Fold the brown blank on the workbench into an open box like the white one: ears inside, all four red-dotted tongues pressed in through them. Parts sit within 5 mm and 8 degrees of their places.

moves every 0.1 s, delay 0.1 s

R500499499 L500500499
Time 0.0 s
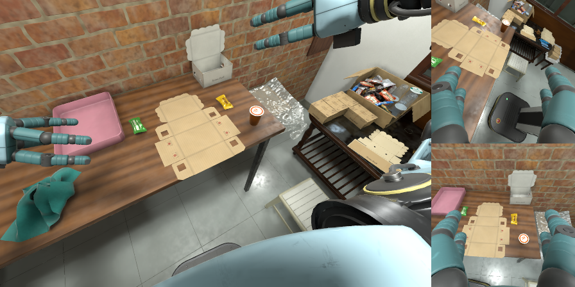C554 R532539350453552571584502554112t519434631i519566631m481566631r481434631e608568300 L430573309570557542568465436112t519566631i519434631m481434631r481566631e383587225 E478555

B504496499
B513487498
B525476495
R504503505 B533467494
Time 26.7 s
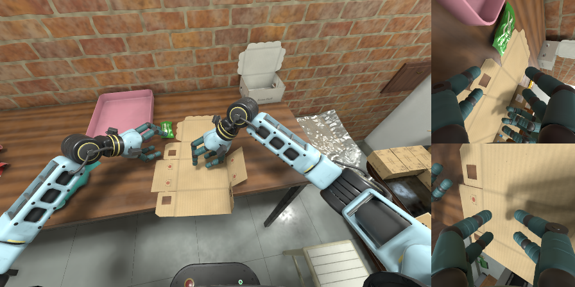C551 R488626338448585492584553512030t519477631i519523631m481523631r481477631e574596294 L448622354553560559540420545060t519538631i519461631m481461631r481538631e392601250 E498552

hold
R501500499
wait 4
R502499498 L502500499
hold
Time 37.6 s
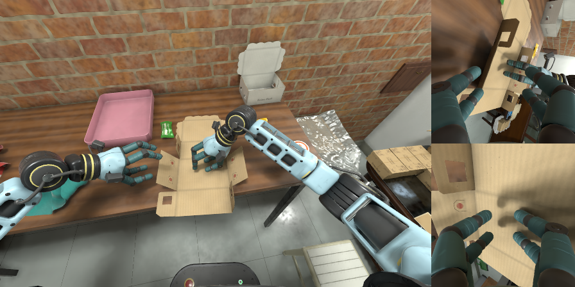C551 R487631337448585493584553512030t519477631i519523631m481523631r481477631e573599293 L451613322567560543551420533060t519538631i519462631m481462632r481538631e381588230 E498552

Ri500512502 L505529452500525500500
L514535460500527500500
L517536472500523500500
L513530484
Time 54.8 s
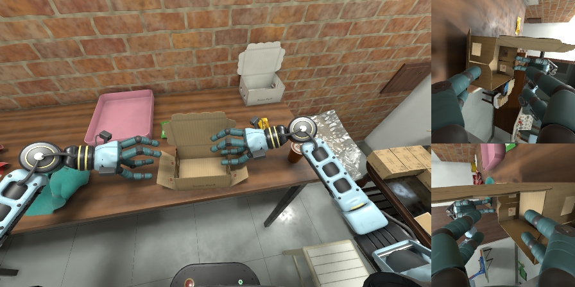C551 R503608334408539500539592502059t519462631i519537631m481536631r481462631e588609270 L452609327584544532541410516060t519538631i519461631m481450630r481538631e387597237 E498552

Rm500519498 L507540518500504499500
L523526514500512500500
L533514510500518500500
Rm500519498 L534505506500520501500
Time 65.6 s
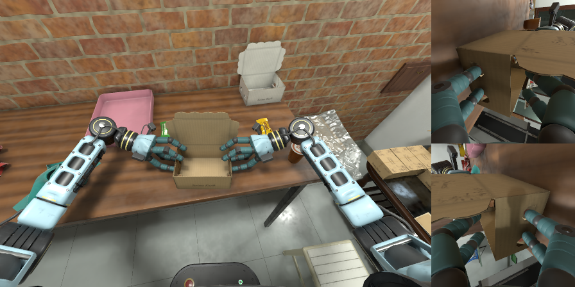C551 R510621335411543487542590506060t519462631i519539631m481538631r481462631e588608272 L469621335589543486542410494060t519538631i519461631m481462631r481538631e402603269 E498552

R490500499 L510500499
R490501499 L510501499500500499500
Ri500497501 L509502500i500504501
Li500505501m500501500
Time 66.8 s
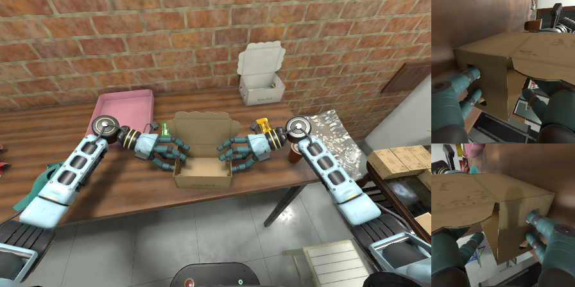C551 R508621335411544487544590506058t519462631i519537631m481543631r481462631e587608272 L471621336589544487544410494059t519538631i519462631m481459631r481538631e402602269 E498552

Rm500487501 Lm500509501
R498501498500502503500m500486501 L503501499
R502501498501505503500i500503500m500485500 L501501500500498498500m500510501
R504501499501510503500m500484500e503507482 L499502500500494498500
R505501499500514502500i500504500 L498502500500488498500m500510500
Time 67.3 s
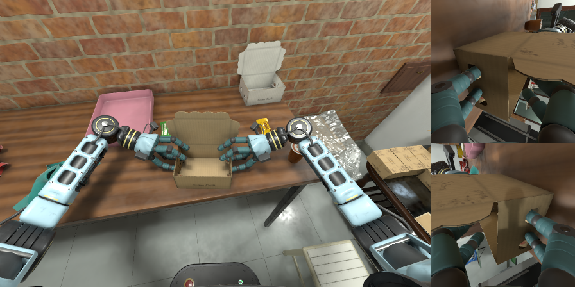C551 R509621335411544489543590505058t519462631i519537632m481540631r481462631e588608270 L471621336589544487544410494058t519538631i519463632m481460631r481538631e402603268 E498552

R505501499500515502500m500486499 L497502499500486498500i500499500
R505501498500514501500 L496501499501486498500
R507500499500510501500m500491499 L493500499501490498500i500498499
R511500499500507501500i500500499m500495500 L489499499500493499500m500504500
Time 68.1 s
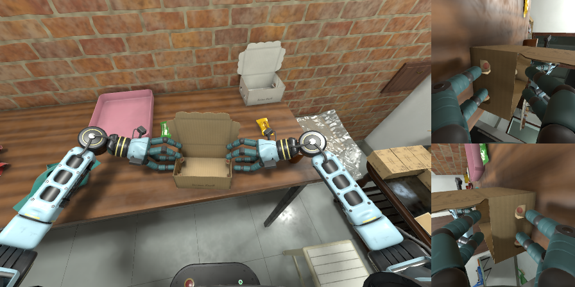C551 R516621335410543511542591494060t519462631i519539631m481531631r481462631e595609257 L464620336590543508543410504059t519538631i519462631m481467631r481538631e395603256 E498552

R530476488499522495500t500488500i500512500m500517500r500488500 L470476488499478505500t500512500i500488500m500484500r500512500
R531470485498521493500e526484467 L468470486498479506500r500512500
R531463482498519493500i500509500 L468462483498481507500
R530458481497516493500 L470458482497484508500
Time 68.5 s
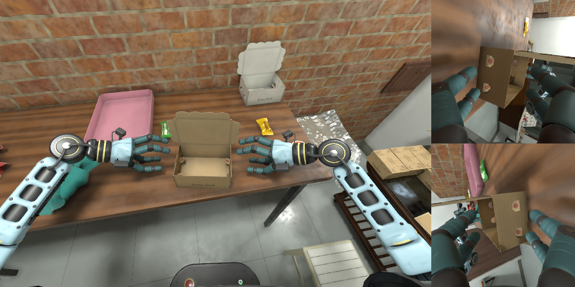C551 R526613332418548531545588483080t519452631i519548631m481547632r481453631e603604246 L454613334583548528545412516079t519548631i519453631m481452632r481547631e386596244 E498552

R524464484497512494500 L478464484498488506500
R516475488498507496500 L486475489498493504500
R508488494
L497495498499499501500
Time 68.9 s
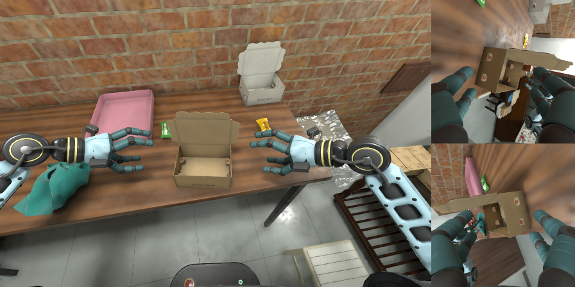C551 R533603328426554540547584474083t519450631i519550631m481549631r481451631e608599243 L447603330575554538548416524083t519550631i519451631m481450631r481550631e381588238 E498552

hold
R500499499500500500500
hold
hold
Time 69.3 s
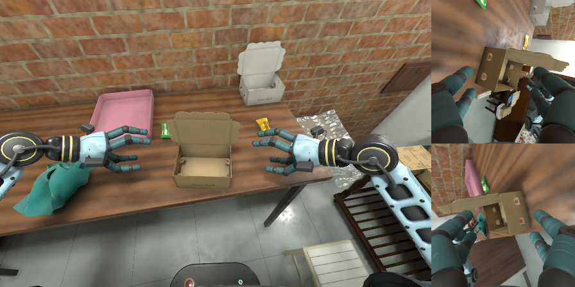C551 R534602327427554541547584474083t519450631i519550631m481549631r481451631e608599242 L446602329575555538549416525083t519550631i519451631m481450631r481550631e380588238 E498552

hold
hold
hold
L499499498
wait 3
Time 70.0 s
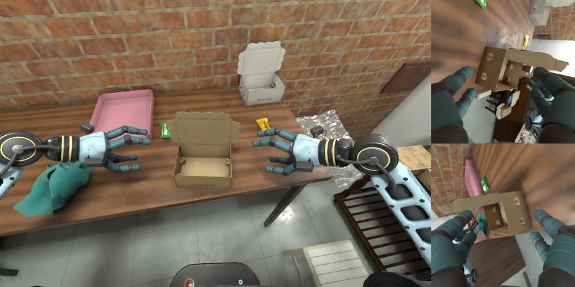C551 R534602327427554541548584474083t519450631i519550631m481549631r481451631e608599242 L446602329575555538549416525083t519550631i519451631m481450631r481550631e380588238 E498552

R485495499502496498500 L509498504501505495500
R470491499504492495500 L518496509502510490500
R458488500506489493500 L524495514503515487500
R455489500506488493500 L526495515504517485500
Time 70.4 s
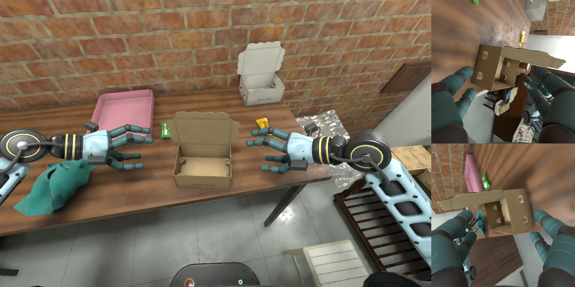C551 R526600327426556538553583480083t519450631i519550631m481549631r481451631e608599250 L450601331582548532544412520083t519550631i519451631m481450631r481550631e382591243 E498552

R456490499506488493500e482506546 L525496513504517485500
R457492498506487493500 L525497511504517484500
R460495497507486493500 L524498510503517485500
R462497497507486494500 L523498510503517485500
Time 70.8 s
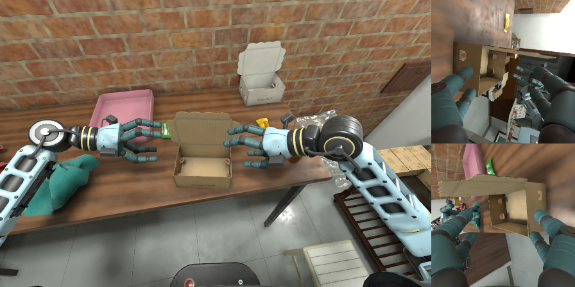C551 R512598327426560531561579493083t519450631i519550631m481549631r481451631e602601264 L459600335593532516531405509083t519550631i519451631m481450631r481550631e390598253 E498552

R465500497507485495500 L522499509503517485500
R468501496506485495500 L521500508504516485500
R470504495506485495500 L520501506503514487500
R471505495507485495500 L519502504503511489500
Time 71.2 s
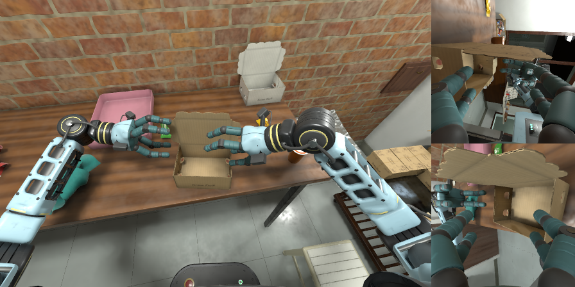C551 R502598326426563523566575509083t519450631i519550631m481549631r481451631e596602273 L466600338599516499516401502083t519550631i519451631m481450631r481550631e399603263 E498552

R470506495507485496500 L518505503502507493500
R470507496507485496500 L515509502
R469509498505488497500 L511510501
R468513499504491497500 L505510500
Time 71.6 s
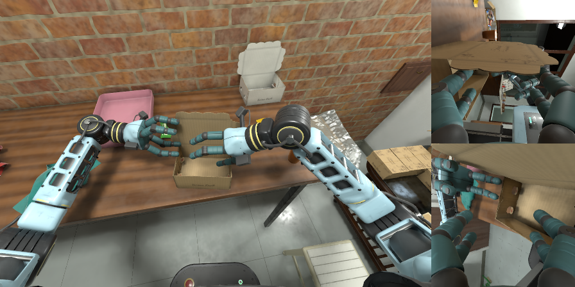C551 R492601325426565516567570525083t519450631i519550631m481549631r481451631e589602280 L471602339599510493510400499083t519550631i519451631m481450631r481550631e404605267 E498552

R467517501 L502508499
R469520501 L500506499
R477518501
R486512500
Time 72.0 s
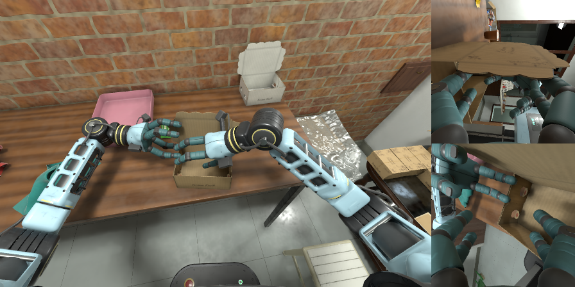C551 R482607325426566513567569529083t519450631i519550631m481549631r481451631e582604283 L471604339599510493510400499082t519550631i519452631m481452632r481550631e405605267 E498552

R494506500 L501501499i500498500
Lm500497499
Li500497500
Li500496500m500496499
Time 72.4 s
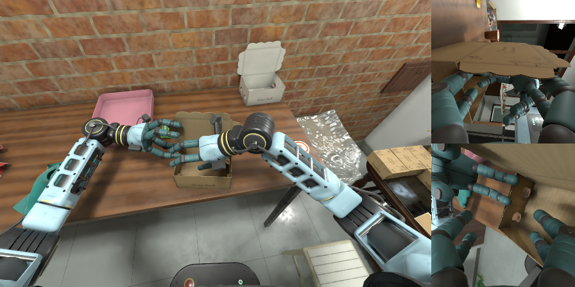C551 R480608326426566514567569529083t519450631i519550631m481549631r481451631e581604283 L471604339599510493510400499081t519550631i519452631m481452631r481550631e405605267 E498552

hold
Li500495500m500495499
R496505500 L501501499
R488514500e489507497 L501503499m500494499
R481522500500499500500 L501504499i500495499
R479525500 L500505499i500494499
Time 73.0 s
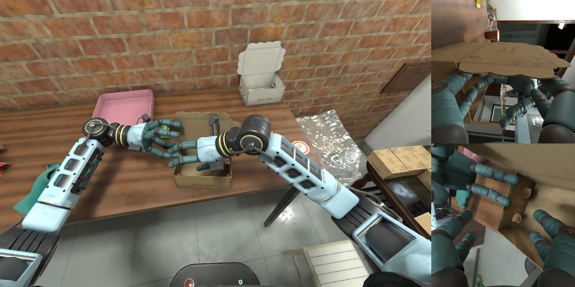C551 R477612326426566514566569529083t519450631i519550631m481549631r481451631e578606282 L471604339599510494510401499081t519550631i519452632m481453631r481550631e405605267 E498552

R480524500 Lm500492499
R483521500 L501504499i500492498
R486518500 Li500490498m500490499
R488513500 Lm500489499
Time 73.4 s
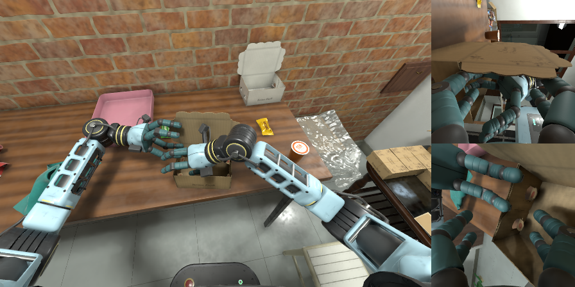C551 R471619326426566513566569530083t519450631i519550631m481549631r481451631e574608282 L471605339599510494510401499079t519550631i519454632m481455631r481550631e405605267 E498552

R490510500 Li500488498m500487498
R491506500 Li500487498
R493503499 Lm500486498
R495501500 Li500486497m500485498
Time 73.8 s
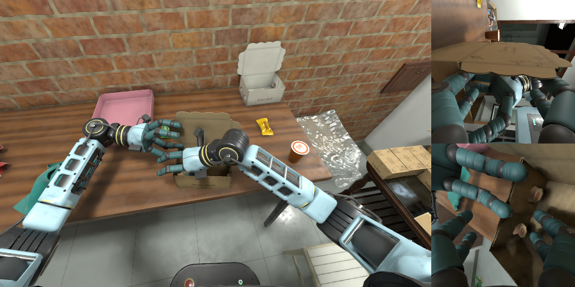C551 R468622326426566513566569530083t519450631i519550631m481549631r481451631e571608282 L471604339599510493510401499079t519550631i519454632m481454632r481550631e405605268 E498552

R497499500 Li500485497m500484497
R497498500 Li500485497
R498497500 Li500485497m500484497
R498496500 Li500484497m500483497
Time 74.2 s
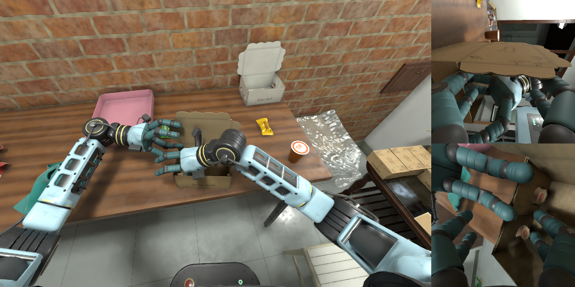C551 R466622327426566513566569530083t519450631i519550631m481550631r481451631e570608283 L471604339599510493510401499080t519550631i519453631m481453632r481550631e405605268 E498552

Li500484496m500483496
Li500484496m500482496
Li500483496
Rm500498500 Lm500482496
Li500483496
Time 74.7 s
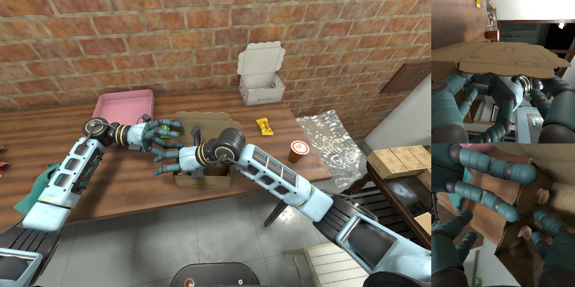C551 R466621327426566513566569530083t519450631i519550631m481552631r481451631e570608283 L471604339599510493510401499082t519550631i519451631m481452631r481550631e405605268 E498552

Rm500497500 Lm500481495
Li500482496
R500499500m500496500
R499498500 Lm500481495
R499497500m500496500 Li500482495m500481495
R499497500m500495501 Lm500480495
hold
Rm500494501
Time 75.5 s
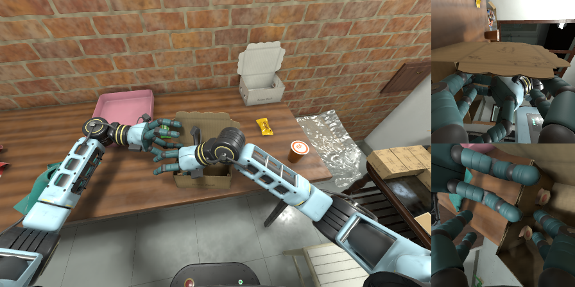C551 R466620327426566513566569530083t519450631i519550631m481552631r481451631e569608283 L471604339599510493510401499083t519550631i519451631m481451631r481550631e405605268 E498552

Rm500493501 Li500482495
Lm500480495
Rm500493501
Rm500493501 Li500481495m500479495
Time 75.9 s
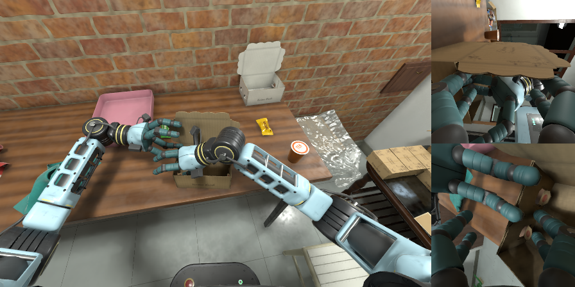C551 R466620327426566513566569530083t519450631i519550631m481552631r481451631e569608283 L471604339599510493510401499083t519550631i519451631m481451631r481550631e404605268 E498552

Rm500492501
hold
hold
R499499500 Lm500479494
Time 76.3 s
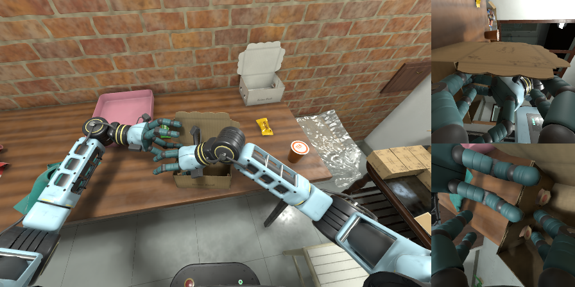C551 R466620327426566513566569530083t519450631i519550631m481551631r481451631e569608283 L471604339599510493510401499083t519550631i519450631m481450631r481550631e404605268 E498552

hold
Rm500493500
hold
R501500499
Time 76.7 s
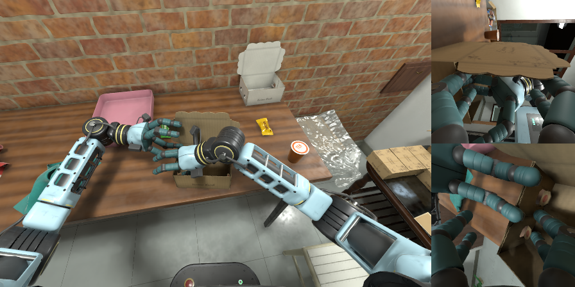C551 R466620327426566513566569530083t519450631i519550631m481550631r481451631e569608284 L471604339599510493510401499083t519550631i519450631m481450631r481550631e404605268 E498552

R504501499
R507501499
R509500500
R508500500m500499501
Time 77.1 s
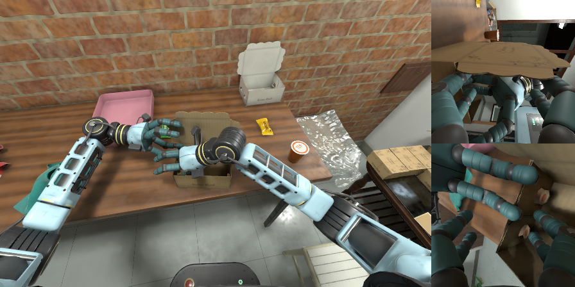C551 R467620327426566513566569530083t519450631i519550631m481545631r481451631e571608283 L471604339599510493510401499083t519550631i519450631m481450631r481550631e405605268 E498552

Rm500504500
Rm500505500
hold
Rm500503500 Li500481496m500478494
